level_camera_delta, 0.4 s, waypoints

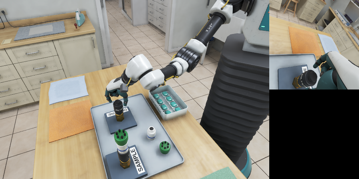R -100 519 548, 0 100 2, -93 -1 36, 37, tips 14 11 124, 16 82 125, 6 44 67, -10 43 59, -22 41 53. Base. Camera 656, -3 64 77, 100 5 0

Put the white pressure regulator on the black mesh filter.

R520474487509424499501t501500500i499501500m500500506r500498506l501498505 B500500500
